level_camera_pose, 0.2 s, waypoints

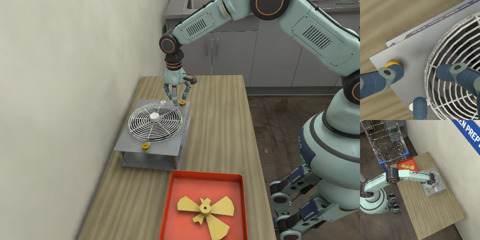R -53 598 828, 0 100 -1, -92 -1 -40, 43, tips 0 -29 146, 25 15 147, -26 15 147. Base. Camera 1563, -5 65 75, 100 7 0
R487650457500600499408499460043t500500500i500500500m500500500 B500500500

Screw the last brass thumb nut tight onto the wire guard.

R490650463500600500431500427044t500499500
